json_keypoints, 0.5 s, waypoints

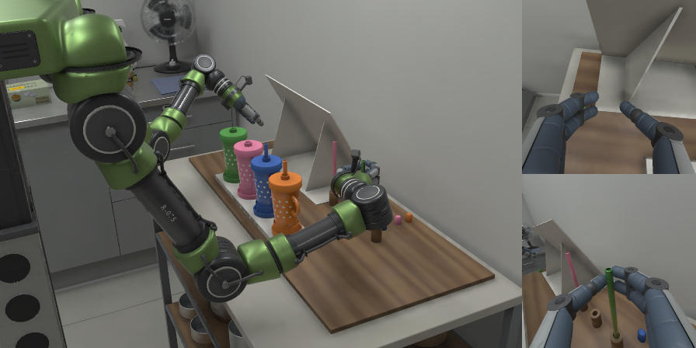R 693 -54 1085, 71 70 -9, 70 -71 -1, 5, tips 0 -10 145, 12 11 147, -12 12 146. L 646 495 1042, 64 0 -77, 0 -100 0, 29, tips 0 24 146, 12 -23 147, -12 -23 147. Base. Camera -38 -1155 1698, 35 83 -43, 91 -40 -4
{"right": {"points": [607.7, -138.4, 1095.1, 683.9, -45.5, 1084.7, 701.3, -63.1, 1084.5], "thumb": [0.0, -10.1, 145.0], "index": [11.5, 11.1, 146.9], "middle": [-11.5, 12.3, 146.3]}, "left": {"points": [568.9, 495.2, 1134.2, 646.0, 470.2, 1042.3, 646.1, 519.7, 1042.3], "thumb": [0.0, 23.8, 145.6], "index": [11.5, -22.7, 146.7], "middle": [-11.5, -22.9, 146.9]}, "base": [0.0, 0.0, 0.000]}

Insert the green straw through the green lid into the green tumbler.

{"right": {"points": [606.4, -131.3, 1153.2, 684.3, -40.1, 1142.7, 698.3, -54.3, 1142.5], "thumb": [0.0, -1.1, 141.0], "index": [11.5, 2.8, 143.6], "middle": [-11.5, 6.1, 144.0]}, "left": {"points": [568.9, 495.3, 1134.2, 646.0, 470.3, 1042.4, 646.1, 519.9, 1042.3], "thumb": [0.0, 23.9, 145.6], "index": [11.5, -23.0, 146.8]}}
